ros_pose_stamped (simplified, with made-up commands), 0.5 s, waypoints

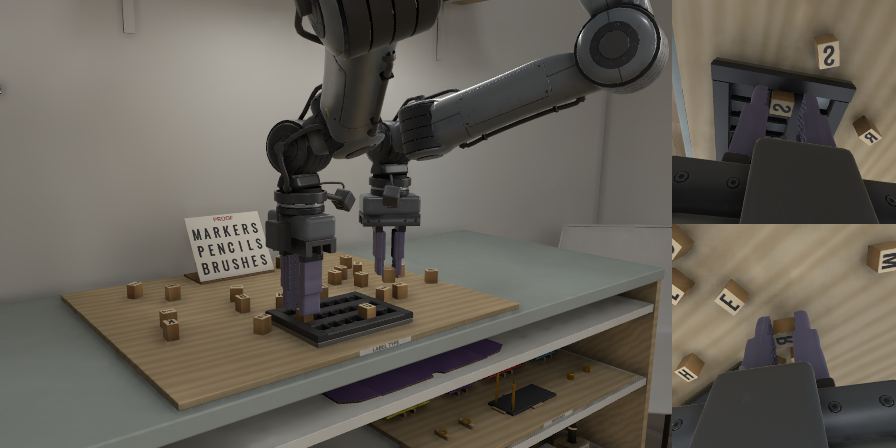R 258 -164 50, 0 0 -100, -50 -87 0, 19. L 177 66 51, 0 0 -100, 100 1 0, 29. Base. Camera -478 503 296, 79 -59 -17, -60 -80 0
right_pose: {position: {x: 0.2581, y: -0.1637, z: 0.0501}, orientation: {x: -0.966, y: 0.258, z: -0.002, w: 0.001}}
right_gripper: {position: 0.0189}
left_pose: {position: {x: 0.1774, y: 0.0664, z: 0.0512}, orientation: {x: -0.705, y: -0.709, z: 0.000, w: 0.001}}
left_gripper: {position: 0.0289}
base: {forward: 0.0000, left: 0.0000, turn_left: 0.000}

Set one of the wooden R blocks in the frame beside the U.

right_pose: {position: {x: 0.1931, y: -0.0976, z: 0.0761}, orientation: {x: -0.853, y: 0.521, z: -0.001, w: 0.002}}
right_gripper: {position: 0.0091}
left_pose: {position: {x: 0.2455, y: 0.0756, z: 0.0667}, orientation: {x: -0.715, y: -0.699, z: 0.000, w: 0.000}}
base: {forward: -0.0001, left: 0.0001, turn_left: 0.000}
